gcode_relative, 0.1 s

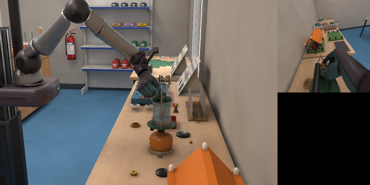R 659 -74 271, 67 -22 -71, -32 -95 0, 7, tips 15 31 124, 16 62 126, 6 44 70, -10 40 62, -21 39 56. Base. Camera 679 -1325 632, -9 96 -27, 100 9 0

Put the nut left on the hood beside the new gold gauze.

G91 G1 X0.0 Y0.0 Z0.0 A0.0 B-0.1 C2.9 S0.0
M100 (middle) 0.0 0.1 -1.7
M100 (ring) 0.1 -0.1 -1.7
